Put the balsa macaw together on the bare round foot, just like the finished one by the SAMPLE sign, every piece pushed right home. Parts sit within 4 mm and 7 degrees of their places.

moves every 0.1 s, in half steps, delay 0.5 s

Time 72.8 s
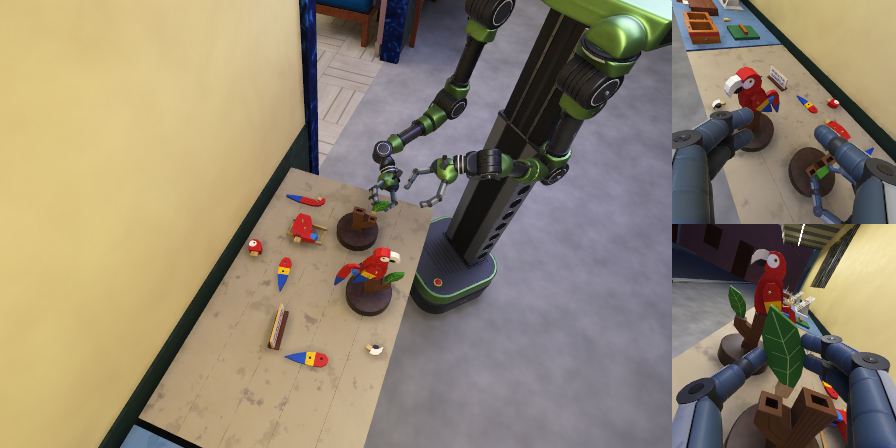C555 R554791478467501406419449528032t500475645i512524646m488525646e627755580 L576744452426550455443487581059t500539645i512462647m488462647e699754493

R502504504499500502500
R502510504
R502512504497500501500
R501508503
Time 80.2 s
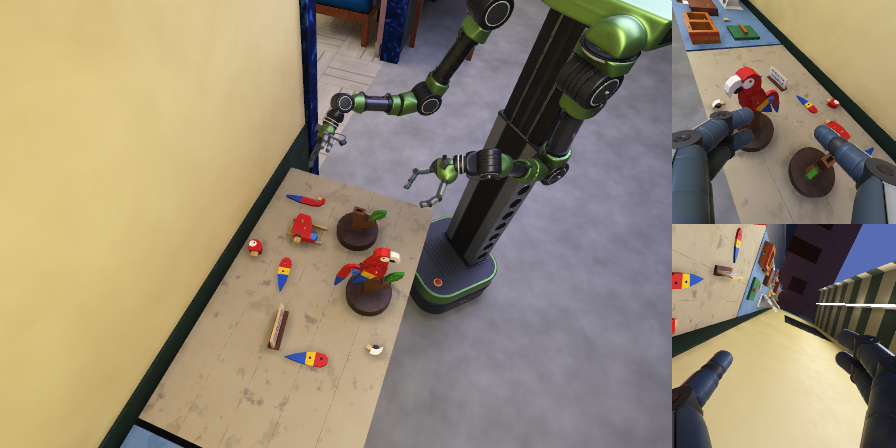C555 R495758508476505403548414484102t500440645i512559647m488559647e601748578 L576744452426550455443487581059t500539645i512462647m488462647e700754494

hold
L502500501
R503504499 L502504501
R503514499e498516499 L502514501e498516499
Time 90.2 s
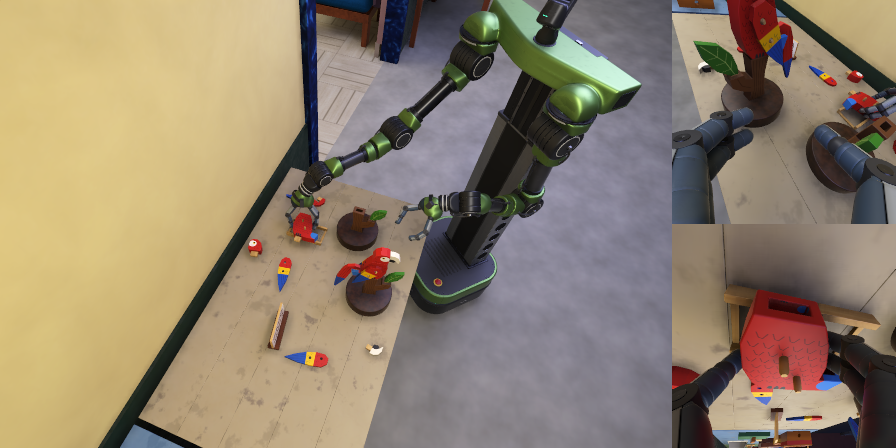C555 R480831483499591458600500498072t500455645i512543647m488545646e573767549 L576792452426550455443487581059t500539645i512462647m488462647e700802494

R453442509501500538500
R448446509501500542500
R450446510501498545500
R454442510501498545500
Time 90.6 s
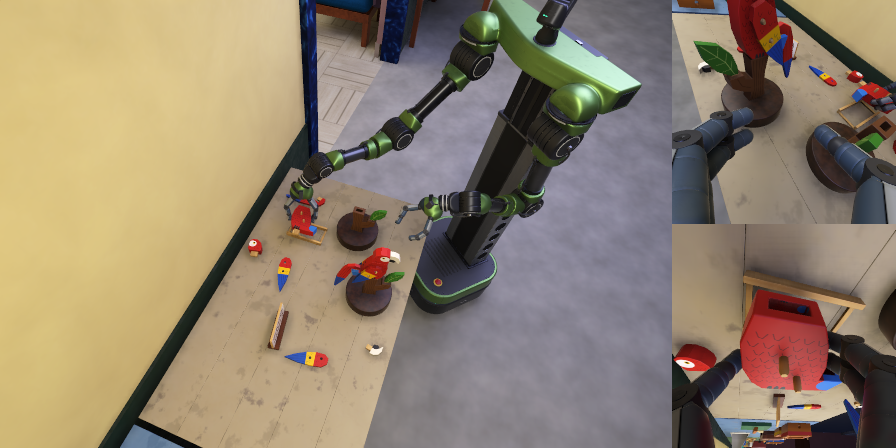C555 R479819485496590458600504498072t500455645i512543647m488545646e574769550 L576792452426550455443487581059t500539645i512462647m488462647e700802494

R460438509503498546500
R463436508503496546500
R469432505503496546500
R472430504503494546500
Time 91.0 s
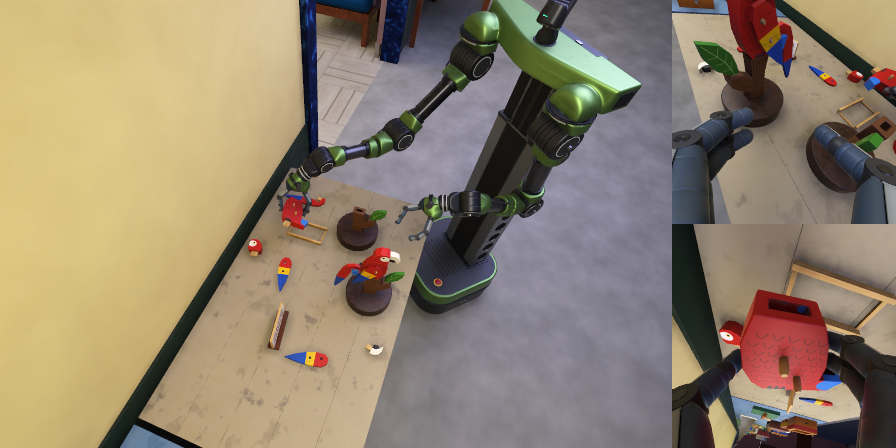C555 R470809486477588458597525498072t500455645i512543647m488545646e575771551 L576792452426550455443487581059t500539645i512462647m488462647e700802494

R479428504503494546500
R484426504503492546500
R489424503504492544500
R495424501504492544500
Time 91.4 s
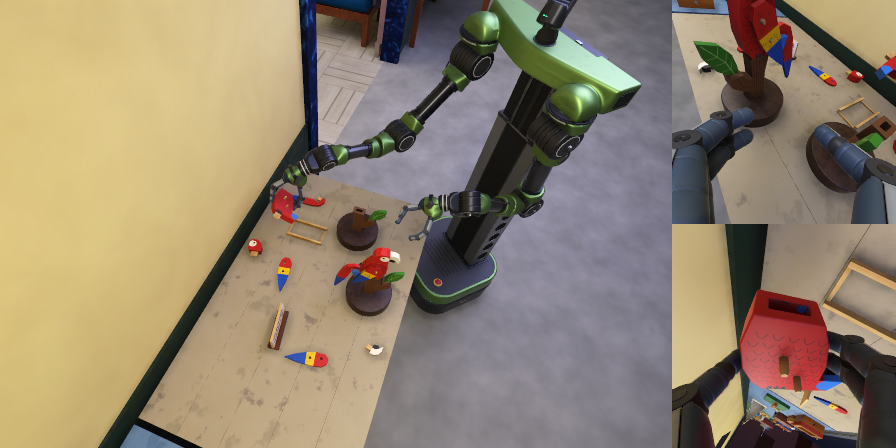C555 R462799487455579459587550501072t500455645i512543647m488545646e577774553 L576792452426550455443487581059t500539645i512462647m488462647e700802493

R501422498507492543500
R506422497507490543500
R512424495507490543500
R516424496507488543500
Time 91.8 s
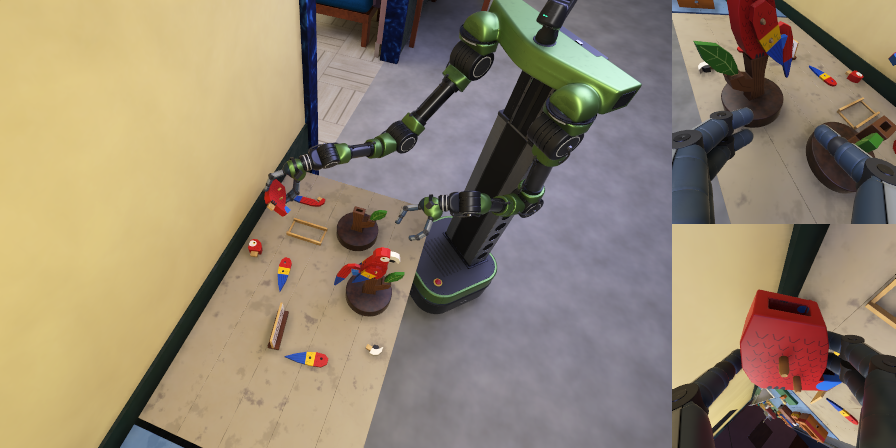C555 R458786488437565458570571505072t500455645i512543647m488545646e579776554 L576792452426550455443487581059t500539645i512462647m488462647e700802493

R523426493509488545500
R527426493510488543500
R535430492512486542500
R538430490512486542500
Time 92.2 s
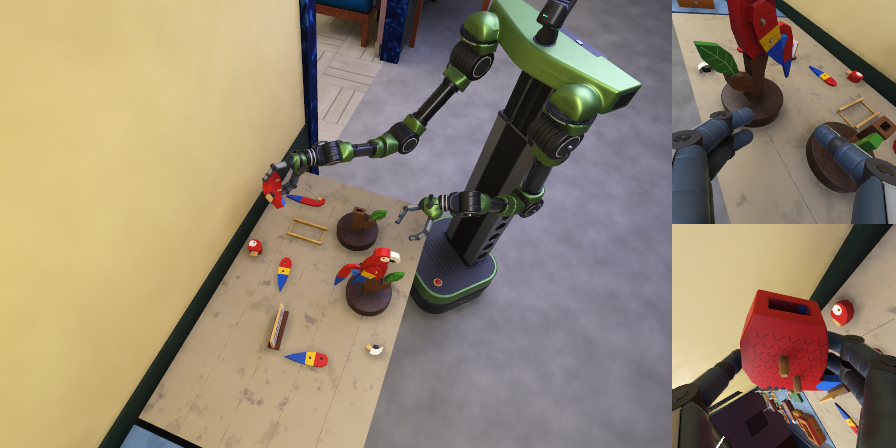C555 R457773487424549457549586512072t500455645i512543647m488545646e582779555 L576792452426550455443487581059t500539645i512462647m488462647e700802493

R544434489513486540500
R547438488513484540500
R552444486513484540500
R552448486513484538500
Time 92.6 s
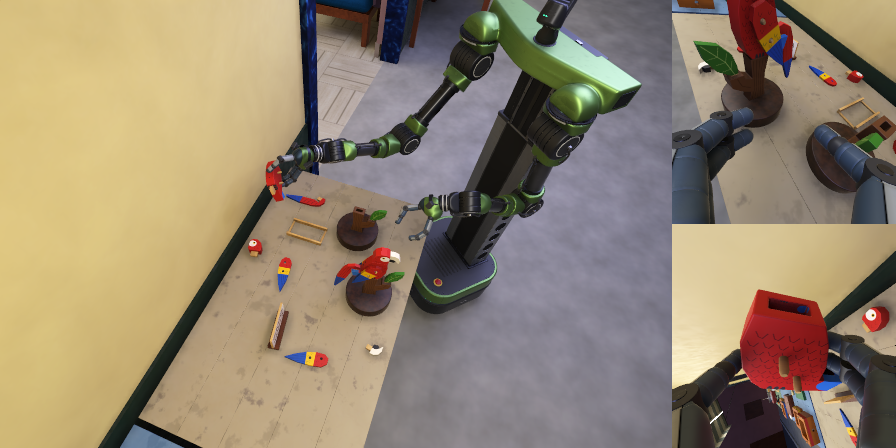C555 R460760486417531454525595519072t500455645i512543647m488545646e584781556 L576792452426550455443487581059t500539645i512462647m488462647e700802493

R538466490510490527500
hold
R507492500
hold
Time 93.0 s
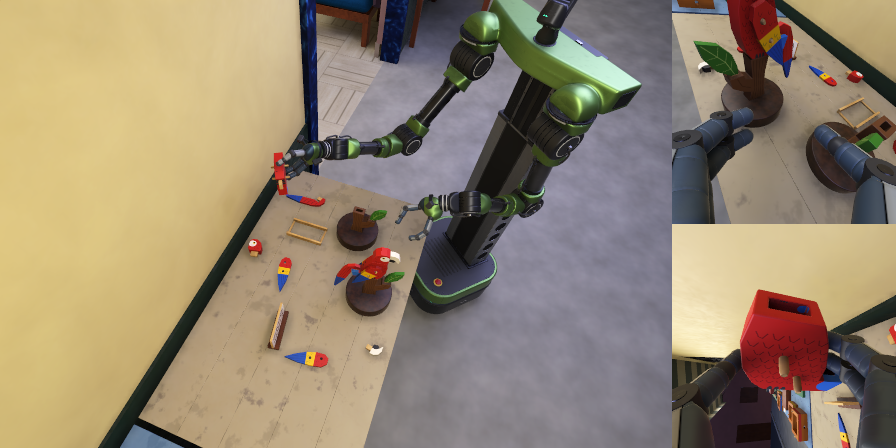C555 R467749483415514449499596528072t500455645i512543647m488545646e586783557 L576792452426550455443487581059t500539645i512462647m488462647e700802493

hold
R522486494506494513500
R544474489513488526500
R560468484516484535500
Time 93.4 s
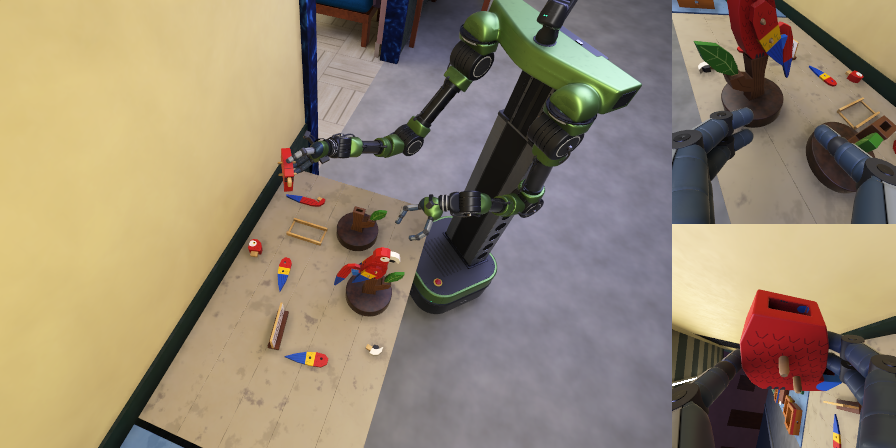C555 R473744481417505445484593533072t500455645i512543647m488545646e588785559 L576792452426550455443487581059t500539645i512462647m488462647e700802493

R566468483518484536500
R568474482521484535500
R569478480523484536500
R571486481524482535500
R571492481524482535500
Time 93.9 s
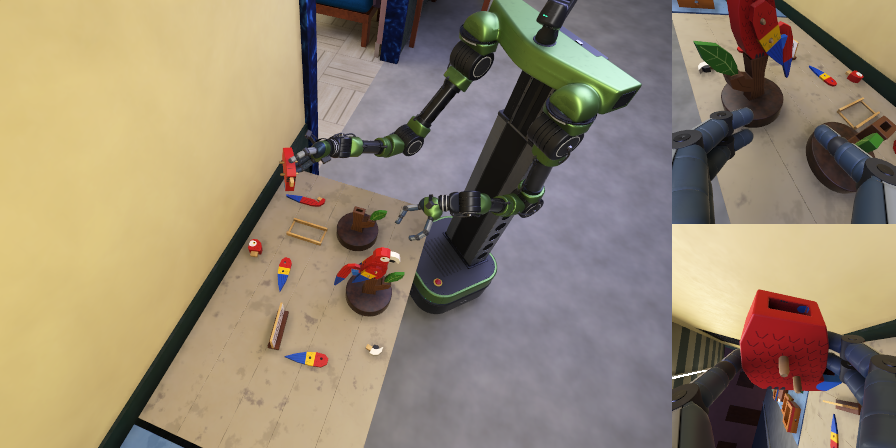C555 R476742480418502442477591535072t500455645i512543647m488545646e589785559 L576792452426550455443487581059t500539645i512462647m488462647e700802493

R572498484525482533500
R571502486527484532500
R570510488528484531500
R570516488530484532500
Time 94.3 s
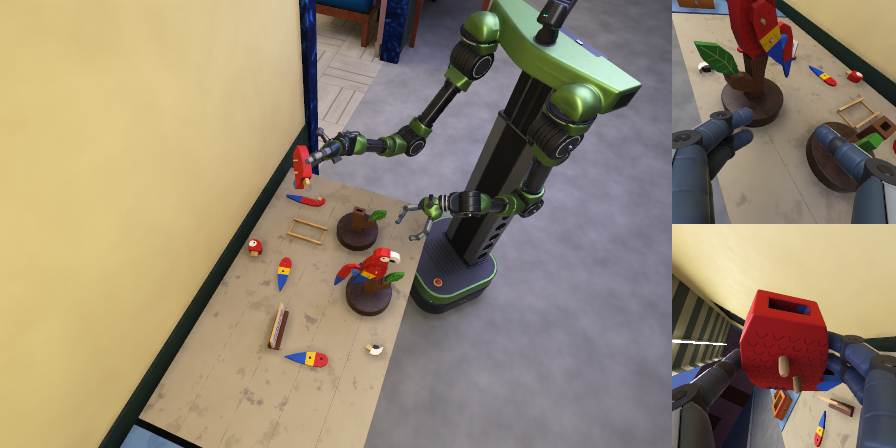C555 R487737477425492435455579542072t500455645i512543647m488545646e591787560 L576792452426550455443487581059t500539645i512462647m488462647e700802493

R568520491530482532500
R567526493531484530500
R565532496532484528500
R563536500533486526500
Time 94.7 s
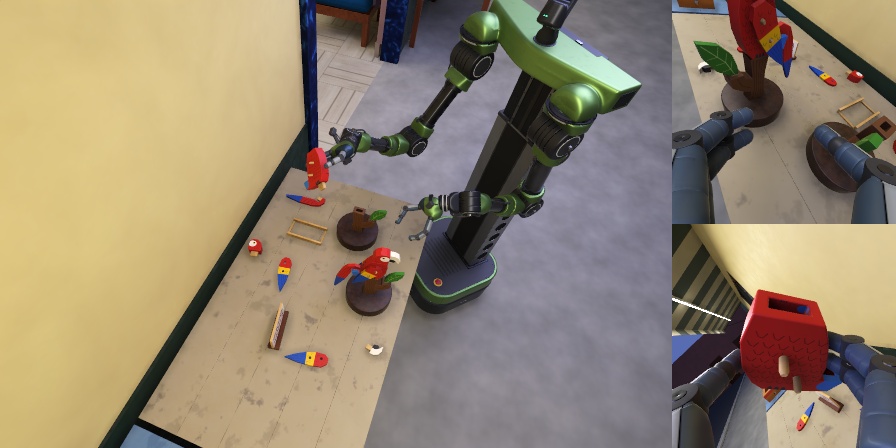C555 R500736474434488426436561547072t500455645i512543647m488545646e594790562 L576792452426550455443487581059t500539645i512462647m488462647e700802493

R561540503534486525500
R559544507535486523500
R554546511538486522500
R551550516538488522500
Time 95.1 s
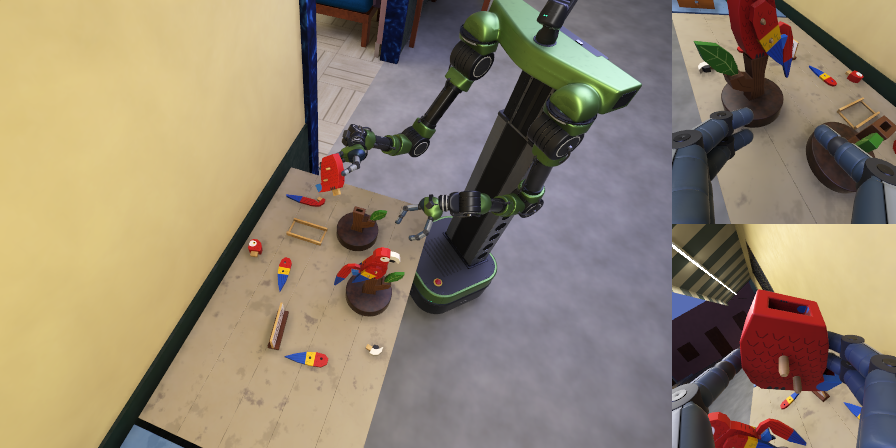C555 R510739472442490419424541550072t500455645i512543647m488545646e596791564 L576792452426550455443487581059t500539645i512462647m488462647e700802493

R548554521539488521500
R546556525539490521500
R543558530540490519500
R539560532541492517500
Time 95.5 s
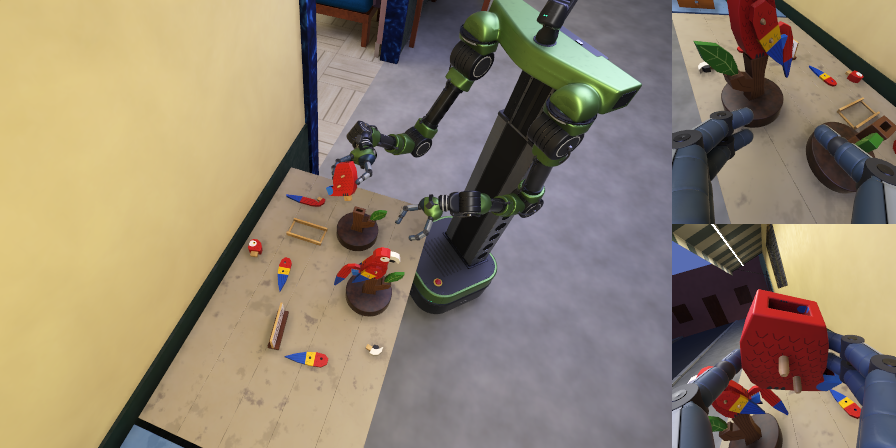C555 R522747471451499413414516549072t500455645i512543647m488545646e600793565 L576792452426550455443487581059t500539645i512462647m488462647e700802493

R535558539542494515500
R531558542541494513500
R525556536536496510500
R518554525528496507500
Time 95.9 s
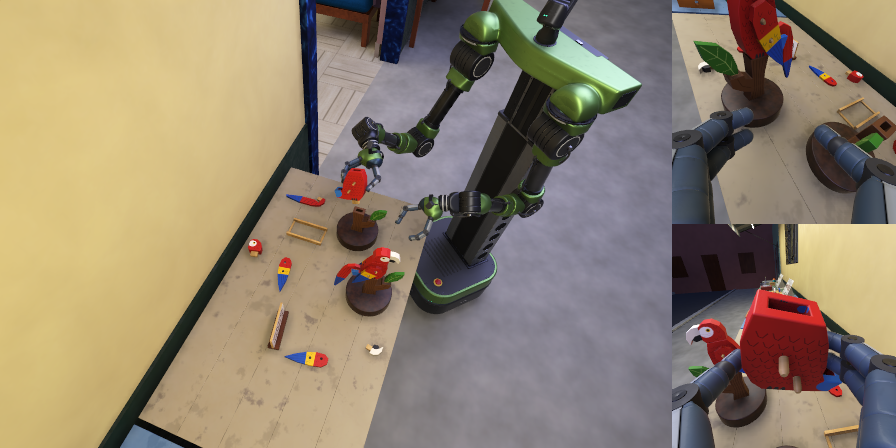C555 R529755474455511411411496544072t500455645i512543647m488545646e603795567 L576792452426550455443487581059t500539645i512462647m488462647e700802493

R509550508518498506500
R502546497
R499536490504500500500
R498524492
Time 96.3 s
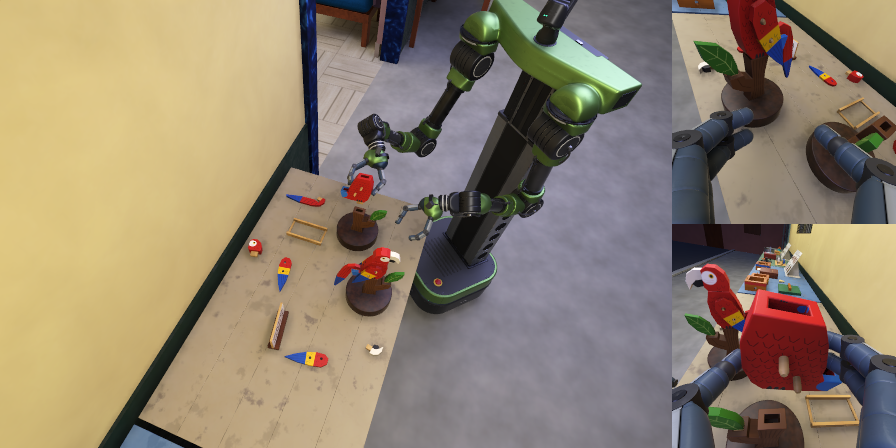C555 R537768480457530415410475536072t500455645i512543647m488545646e606797569 L576792452426550455443487581059t500539645i512462647m488462647e700802493

R499512495
R501504498
hold
hold
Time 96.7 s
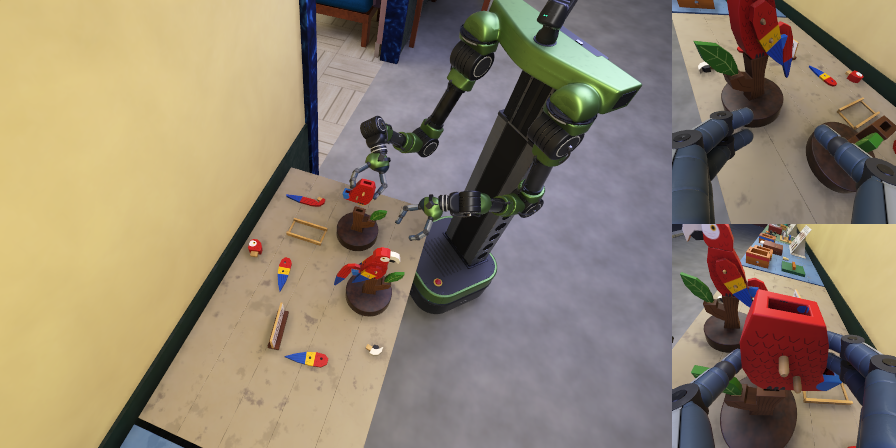C555 R538777483457539418411467531072t500455645i512543647m488545646e608798570 L576792452426550455443487581059t500539645i512462647m488462647e699802493

R501500498
R499502497
R499506497
R500508500
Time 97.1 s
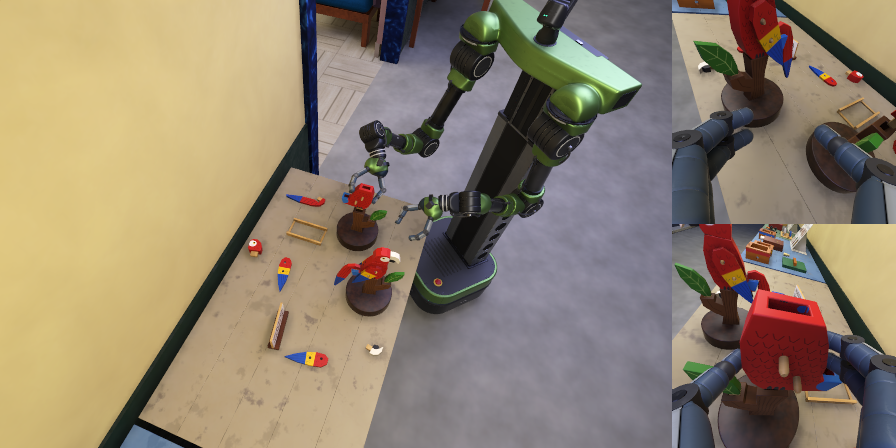C555 R538780482457540419411467531072t500455645i512543647m488545646e609798570 L576792452426550455443487581059t500539645i512462647m488462647e699802493

R502508501
R503506502
R503506502
R502508501
R502510501
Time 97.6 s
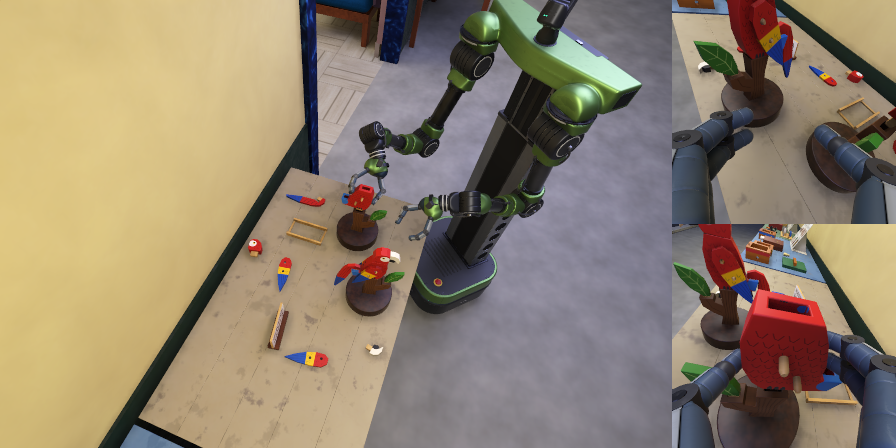C555 R538781481457540419411467531072t500455645i512543647m488545646e609798570 L576792452426550455443487581059t500539645i512462647m488462647e699802493

R501508503
hold
R502500501
hold
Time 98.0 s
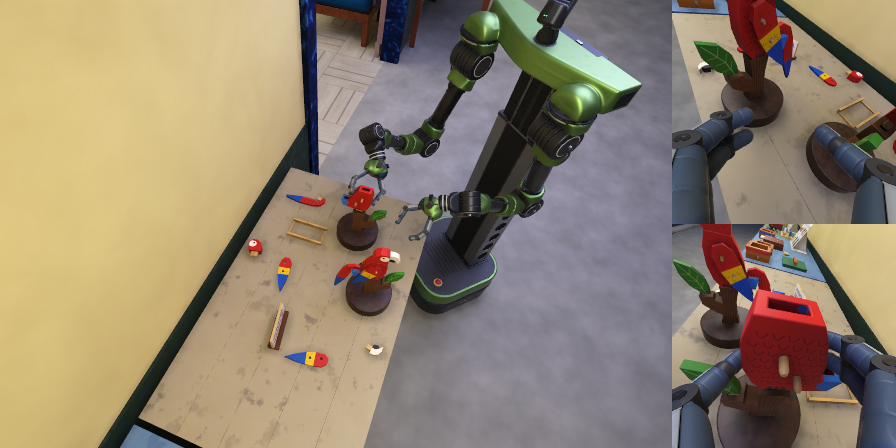C555 R538783481457540419411467531072t500455645i512543647m488545646e610798570 L576792452426550455443487581059t500539645i512462647m488462647e699802493

hold
hold
R502504501
R501510503
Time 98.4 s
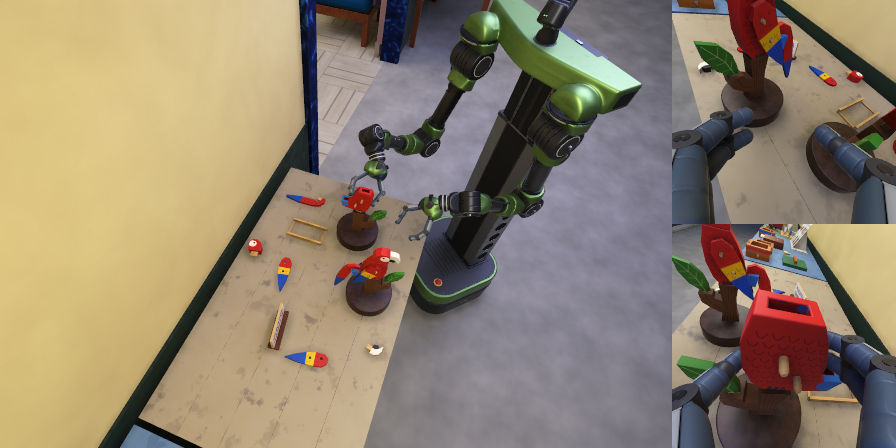C555 R538784481457540419411467531072t500455645i512543647m488545646e610799571 L576792452426550455443487581059t500539645i512462647m488462647e699802493

R501514503
R501514503
R502512501
R502510501
R502508501
R502506501
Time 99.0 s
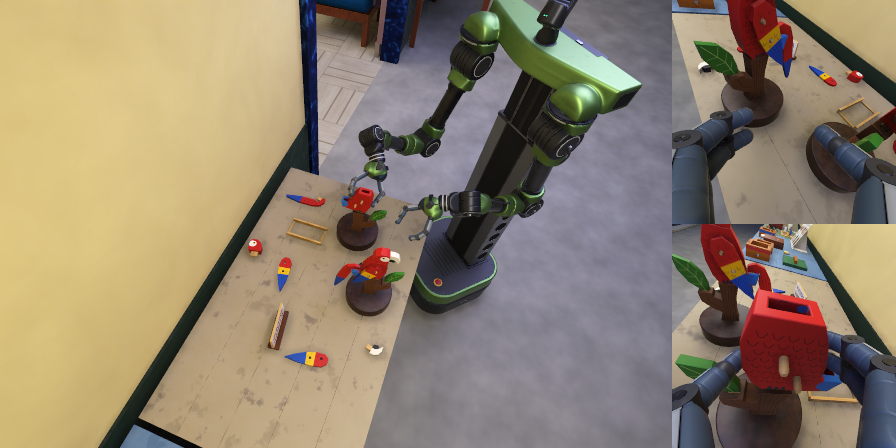C555 R537785481457540419411467531072t500455645i512543647m488545646e610799571 L576792452426550455443487581059t500539645i512462647m488462647e699802493

hold
hold
Rt500509499i500493500m500493500
Rt500503500i500498500m500497500
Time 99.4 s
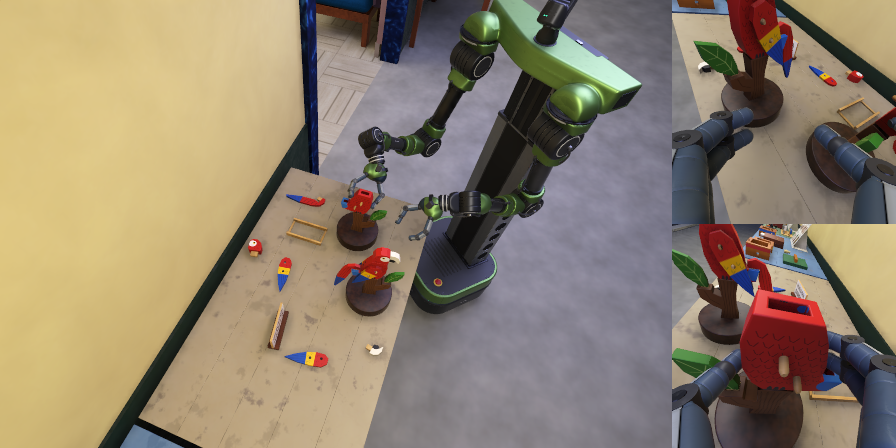C555 R537788481457540419411467531072t500455645i512543647m488545646e611799571 L576792452426550455443487581059t500539645i512462647m488462647e699802493

Rt500499500i500501500m500501500
Rt500498500i500502500m500502500
Rt500497500i500503500m500503500
Rt500496500i500504500m500504500
Rt500493500i500507500m500505500
Rt500495500i500505500
hold
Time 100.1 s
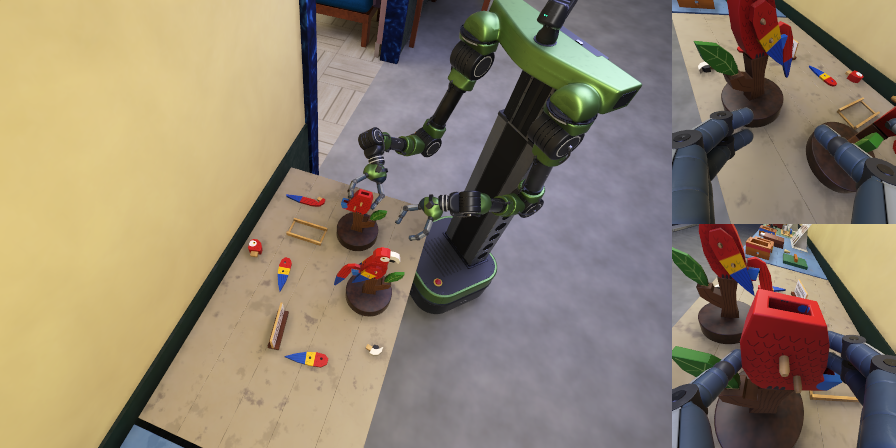C555 R537788481457540419411467531074t500454645i512545647m488546646e612799571 L576792452426550455443487581059t500539645i512462647m488462647e699802493

hold
R503498502
R505496507
R508492514
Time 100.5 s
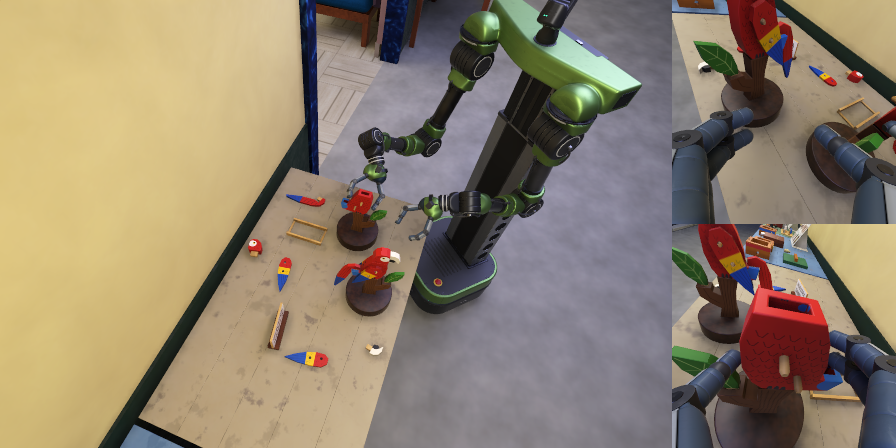C555 R537788481457540419411467531085t500448645i512550647m488551647e612799571 L576792452426550455443487581059t500539645i512462647m488462647e699802493

R516486528
R522480541
R527478546
R522478541
R517486526
hold
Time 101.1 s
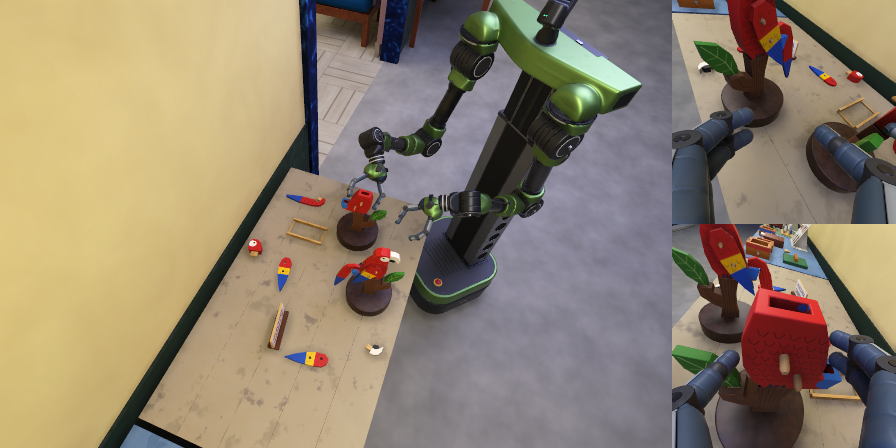C555 R538788482457540419411467531088t500447645i512552647m488552647e612799572 L576792452426550455443487581059t500539645i512462647m488462647e699802493

R502498504
hold
hold
R497504512500502500500t500505500i500496500m500496500
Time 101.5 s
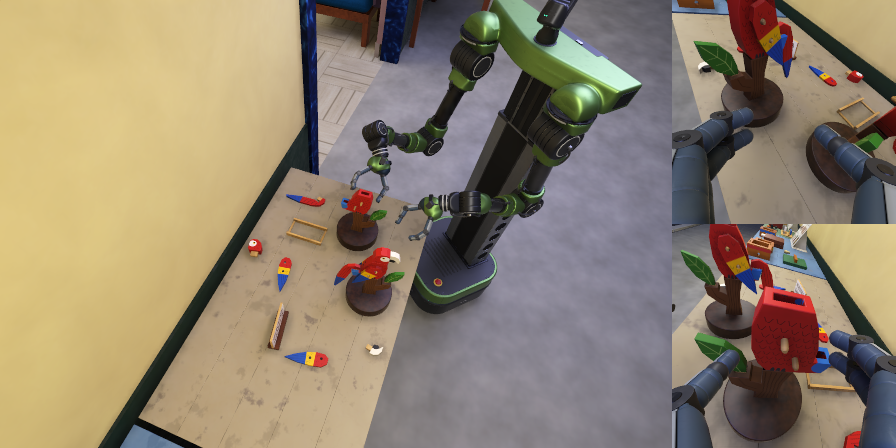C555 R542785489457540419411467531088t500447645i512552647m488552646e615801575 L576792452426550455443487581059t500539645i512462647m488462647e699802493

R492512525501506498500t500512500i500488500m500488500
R479524543501512494500t500512500i500488500m500488500
R466532554504520489500t500501500i500499500m500499500
R453538556505526484500t500505500i500497500m500497500
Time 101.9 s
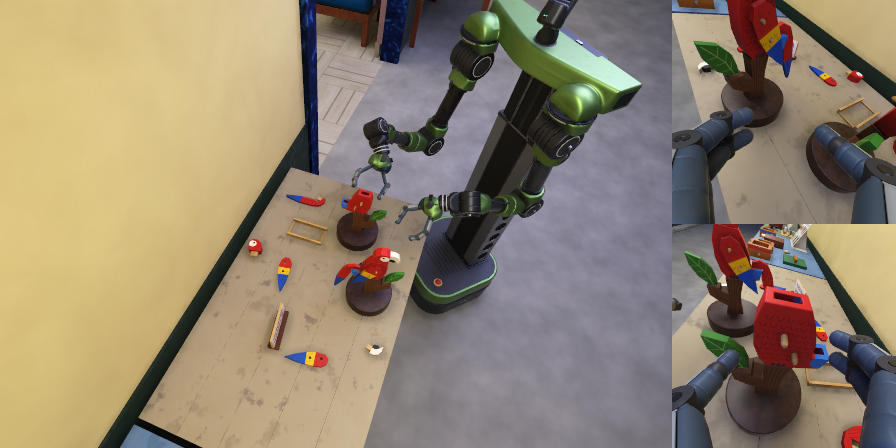C555 R542784490457540419411467531088t500447645i512552647m488552646e616801575 L576792452426550455443487581059t500539645i512462647m488462647e699802493

R446536549507532481500t500504500i500496500m500496500
R443534541507534476500t500505500
R445530535507536476500t500502500i500499500m500499500
R447528531505536475500t500506499i500496499m500496499
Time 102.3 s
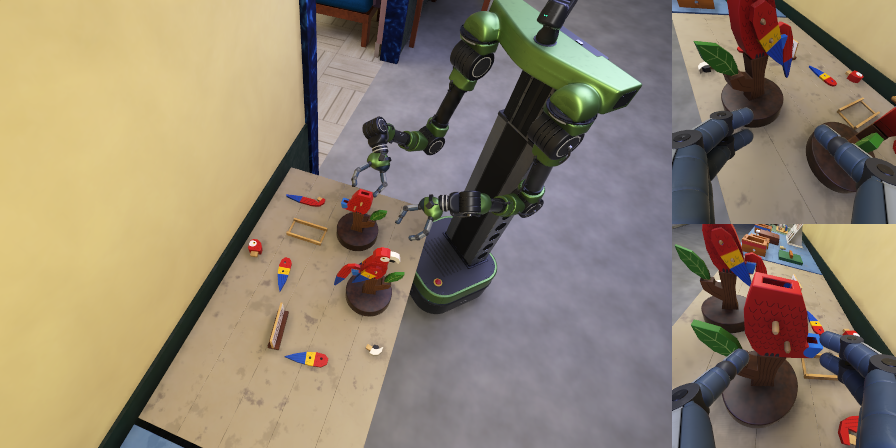C555 R540787495455541421411469534067t500458645i512541647m488542647e617801577 L576792452426550455443487581059t500539645i512462647m488462647e699802493

R448528530505538475500t500502500i500498500m500498500
R446528529506538474500t500499500
R446528529505536473500
R445528526504536474500
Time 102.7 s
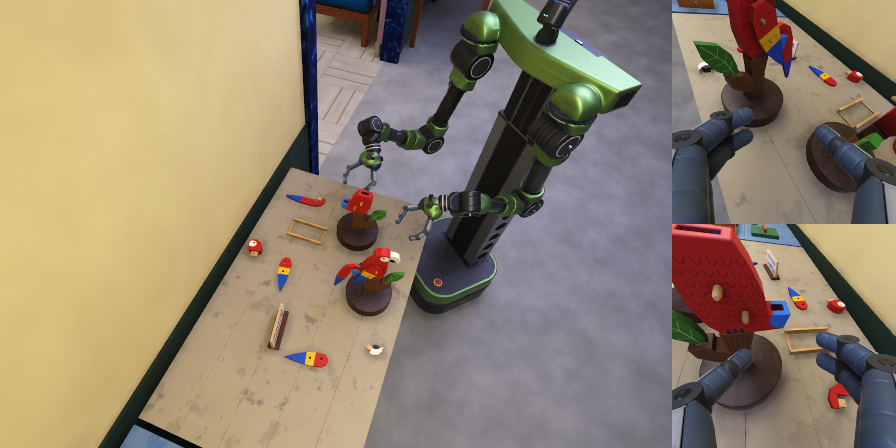C555 R530793503447550432416478549061t500461645i512539647m488539647e617801578 L576792452426550455443487581059t500539645i512462647m488462647e699802493

R445528526504536474500
R446526524504536474500
R446526524502536473500
R446526521502536473500
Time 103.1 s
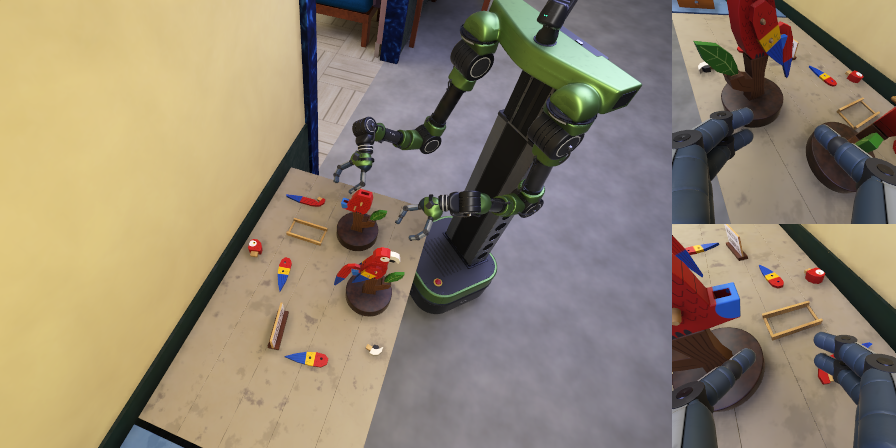C555 R522798508442559444424487564057t500463645i512537647m488537646e613800578 L576792452426550455443487581059t500539645i512462647m488462647e699802493

R447528520502536473500
R448526518502536473500
R446526517502536473500
R447526515502534473500
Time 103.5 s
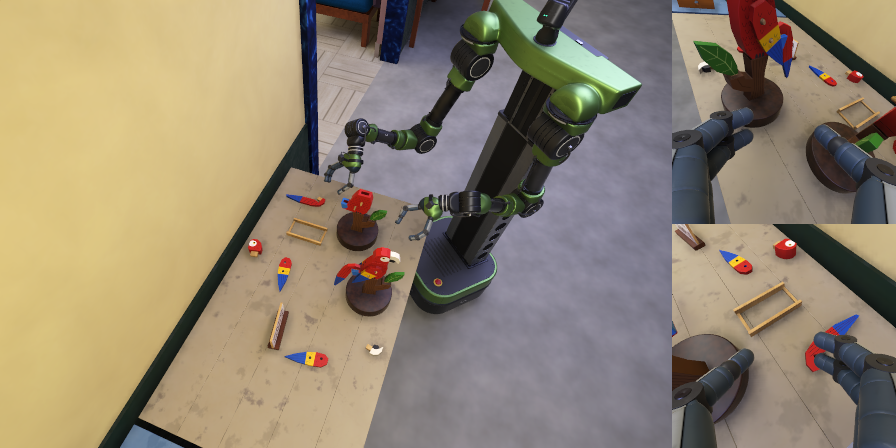C555 R511804513443571459440498580058t500462645i512537647m488537646e608799576 L576792452426550455443487581059t500539645i512462647m488462647e699802493

R448526514502534473500
R451526513501534470500
R451524513501534470500
R452524511501534470500
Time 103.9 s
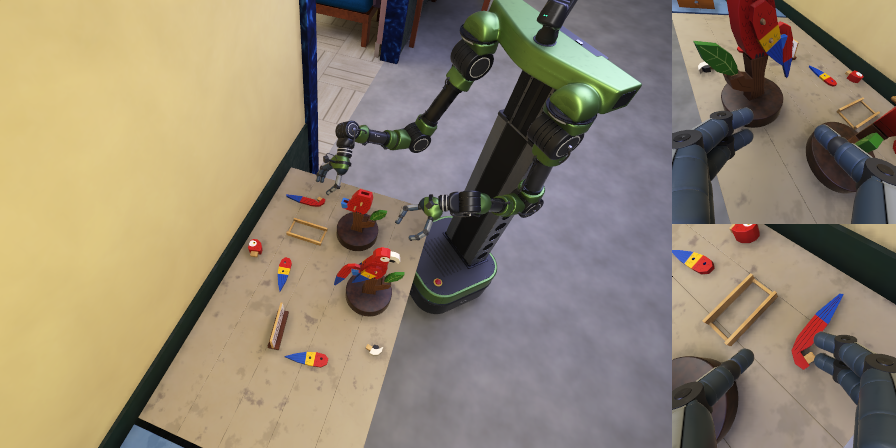C555 R501809517448581472459505591058t500462645i512537647m488537646e601796574 L576792452426550455443487581059t500539645i512462647m488462647e699802493

R453524509503534472500
R457524507503534472500
R459524506504532470500
R464522507504532470500
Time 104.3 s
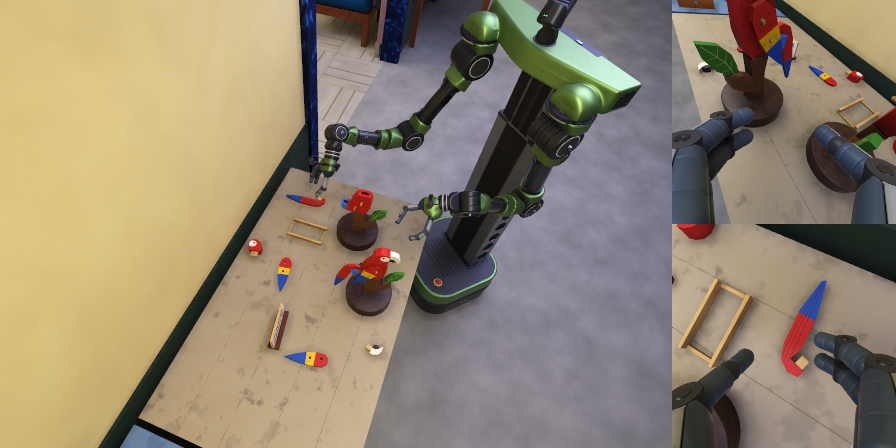C555 R492815519459589482480510597058t500462645i512537647m488537646e592791572 L576792452426550455443487581059t500539645i512462647m488462647e700802493

R468520507504530470500
R474518505506528471500
R481516505506526471500
R488510505506520478500
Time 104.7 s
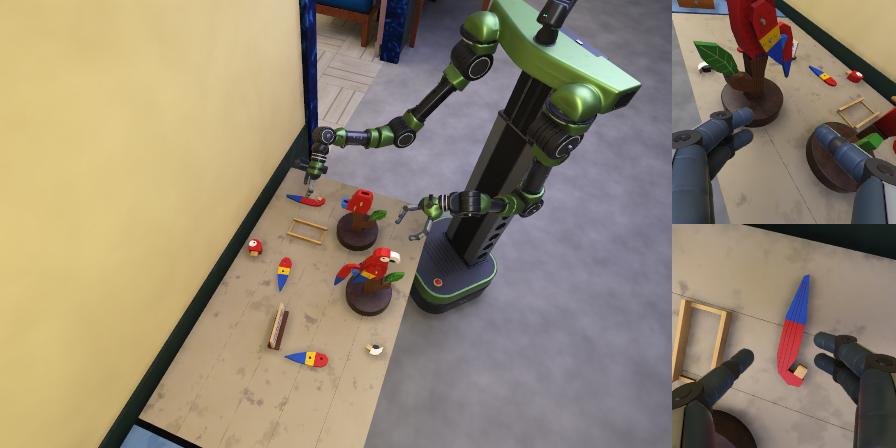C555 R484820521473596491502510599058t500462645i512537647m488537646e582784569 L576792452426550455443487581059t500539645i512462647m488462647e700802493

R495504504505514484500
R501500503502508492500
R502498501
hold
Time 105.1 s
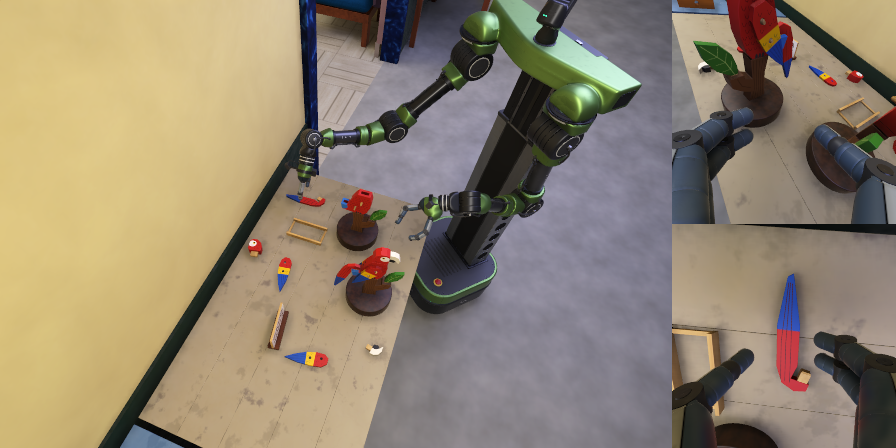C555 R478824522490599497521505598058t500462645i512537647m488537646e572774567 L576792452426550455443487581059t500539645i512462647m488462647e700802493

hold
hold
hold
hold
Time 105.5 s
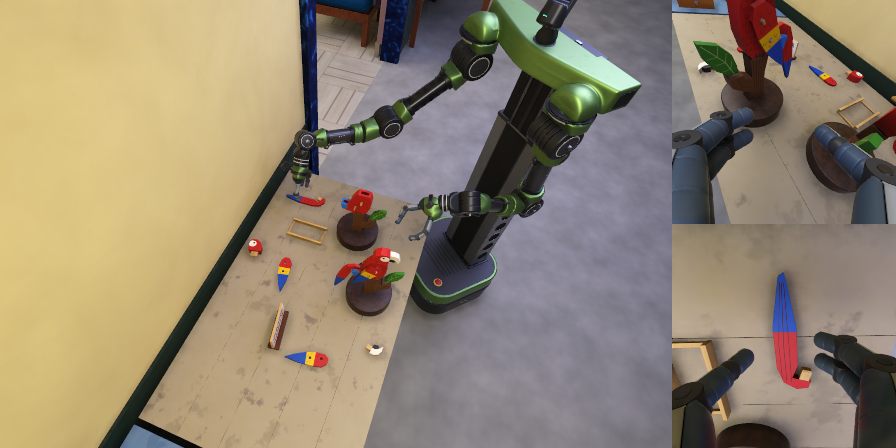C555 R477825523499600500529500596058t500462645i512537647m488537646e566767565 L576792452426550455443487581059t500539645i512462647m488462647e700802494

R503500499
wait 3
R502506501t500504500i500496500m500496500
R502516501t500505500i500495500m500495500
R502532501t500505500i500495500m500495500
R502544501t500501500i500499500m500499500
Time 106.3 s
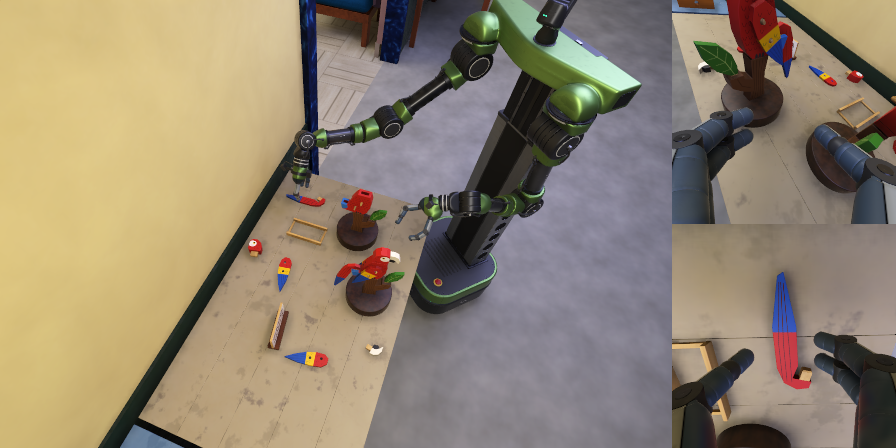C555 R477825522500600500529500596058t500462645i512537647m488537646e566767565 L576792452426550455443487581059t500539645i512462647m488462647e700802494

R504548500t500505499i500496499m500496499
R504542500500500500500t500502500i500498500m500498500
R504534500t500506499i500495499m500495499
R502526501t500501500i500499500m500499500
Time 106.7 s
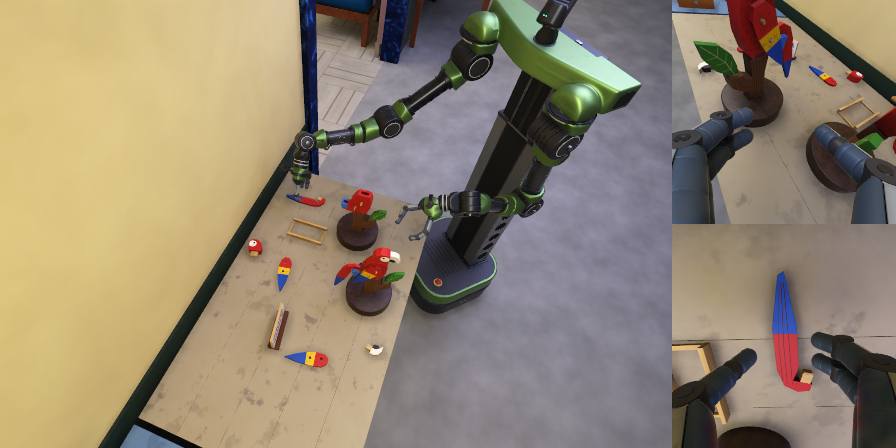C555 R477827522500600500529500596051t500465645i512533647m488534647e566767565 L576792452426550455443487581059t500539645i512462647m488462647e700802493

R502518501t500499500i500501500m500501500
R502510501t500498501
Rt500498501m500501501
hold
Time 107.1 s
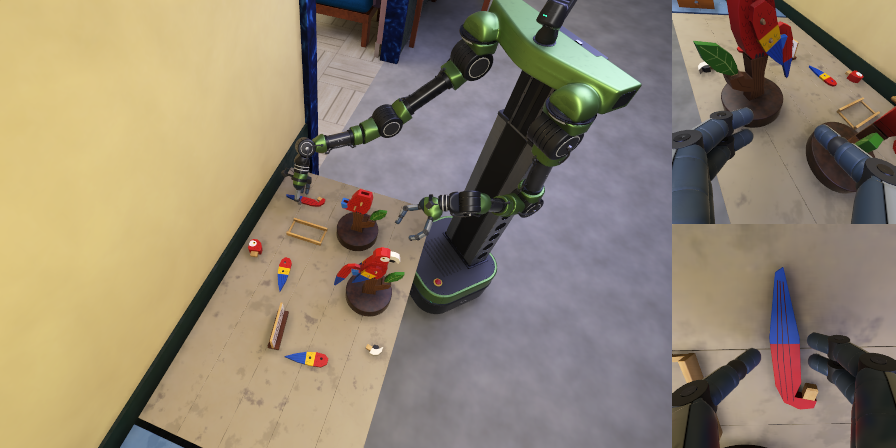C555 R477835522500600500529500596045t500469645i512530646m488531646e565765564 L576792452426550455443487581059t500539645i512462647m488462647e700802493

hold
Rt500505500i500496500m500495500
hold
Rt500505500i500496500m500495500
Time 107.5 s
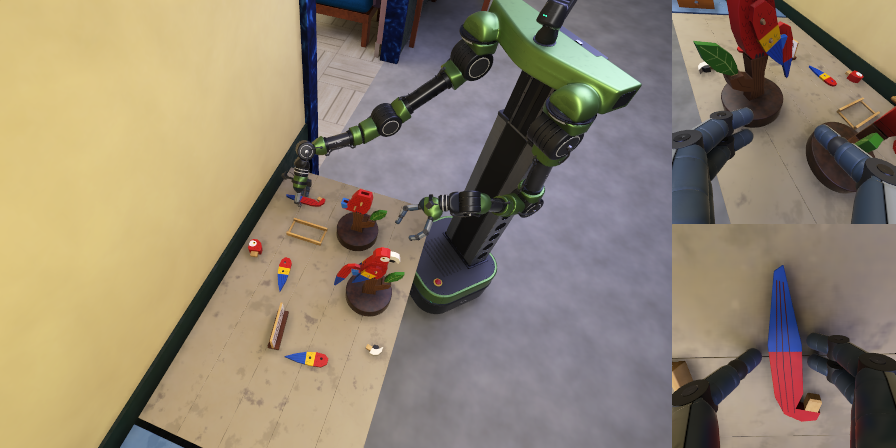C555 R477838522500600500529500596044t500469645i512530646m488530646e563763564 L576792452426550455443487581059t500539645i512462647m488462647e700802494

Rt500505500i500496500m500495500
Rt500505500i500496500m500495500
Rt500505500i500496500m500495500
Rt500505500i500496500m500495500
Rt500501500i500496500m500500499
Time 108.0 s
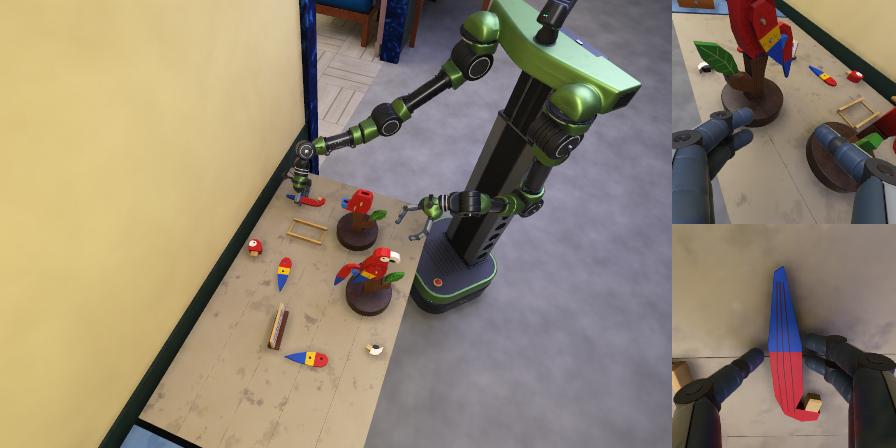C555 R477838522500600500529500596039t500472646i512528646m488528647e563763564 L576792452426550455443487581059t500539645i512462647m488462647e700802493

Rt500503499i500499500m500498499
Rt500507498i500497499m500495499
Rt500511496i500494498m500491498
Rt500512496i500493498
Ri500492498m500491498
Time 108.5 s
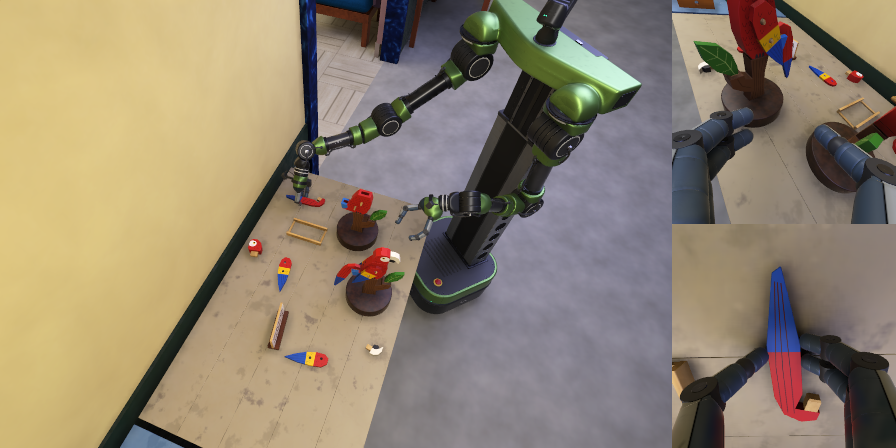C555 R477838522500600500529501596029t500477646i512523647m488523647e563763564 L576792452426550455443487581059t500539645i512462647m488462647e700802493

hold
hold
R504494500 L497486498498500503500
R503486499 L488468493496500507500
R502468501 L474440485495500513500
